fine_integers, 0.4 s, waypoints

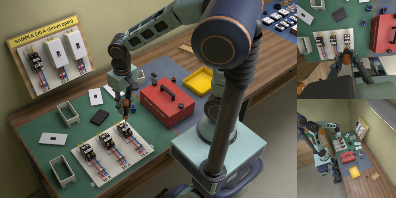R 320 205 1017, 0 -1 -100, 18 -98 1, 32. Base. Camera -399 664 1920, 55 -44 -71, -62 -79 1
31989,20540,101705,31222,2784,-47,3181,0,0,0

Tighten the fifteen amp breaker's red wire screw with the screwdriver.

32179,20878,101603,29069,-11870,-27,0,1,0,0
